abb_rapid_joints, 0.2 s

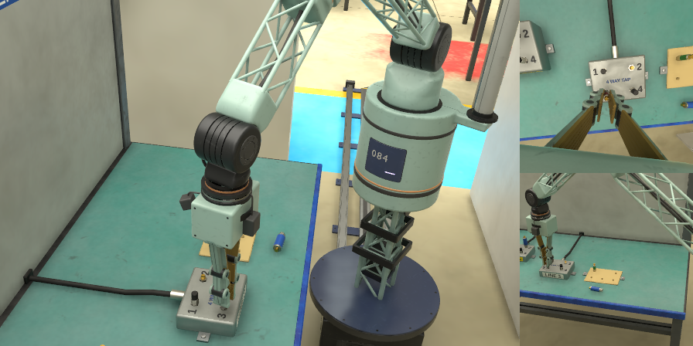R joints -3 54 76 0 50 79, 968 50 964, 0 0 -100, -97 -24 0, 12. Torso joints 197. Base. Camera 1625 582 1771, -69 -49 -53, -60 80 5
MoveAbsJ [-3.0,53.9,76.3,0.0,49.9,79.3], vmax, fine, tool0;
g_MoveTo 12.4;
Set_torso [197.1];
Set_base [0.0,0.0,0.0];

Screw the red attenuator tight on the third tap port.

MoveAbsJ [-3.0,53.9,76.3,0.1,49.8,100.3], vmax, fine, tool0;
g_MoveTo 0.0;
Set_base [0.1,0.1,0.0];
